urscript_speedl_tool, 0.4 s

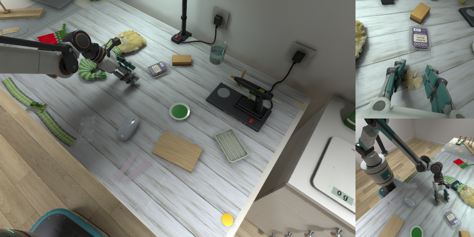R -205 673 634, 55 81 20, 34 0 -94, 56. Camera 1463, 0 86 51, 100 0 0

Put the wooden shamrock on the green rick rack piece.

speedl(in_tool([0.023, 0.001, -0.049, 0.00, 0.00, 0.00]), a=5)
rq_move(149)
